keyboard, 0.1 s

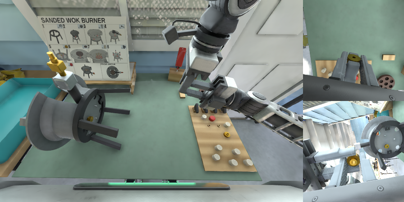R 109 227 236, -97 -14 22, -13 99 3, 25. L 101 221 237, -14 99 3, 22 0 98, 25. Base. Head 0 52. Camera 497, 0 79 62, 100 0 0

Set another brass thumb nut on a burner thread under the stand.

R> w1 z15 L> x25
